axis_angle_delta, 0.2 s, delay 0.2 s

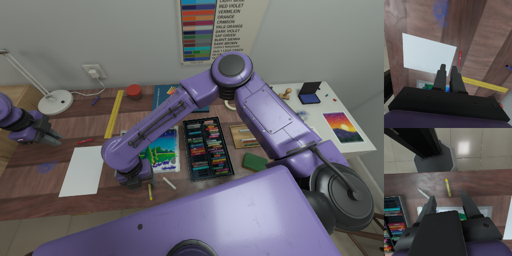R 234 124 81, -25 1 -97, 6 100 0, 62. L 474 404 143, 0 0 -100, 99 -15 1, 14. Base. Head -17 61. Camera 113 -18 636, 47 -14 -87, -29 -96 0

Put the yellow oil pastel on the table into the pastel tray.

right position: -0.6 0.2 -1.1; rotation: 0.23 0.06 0.97 1.5; gripper: 2.7
left position: 0.0 0.0 0.0
base: 0.0 0.0 0.0
head: 0.1 -0.1
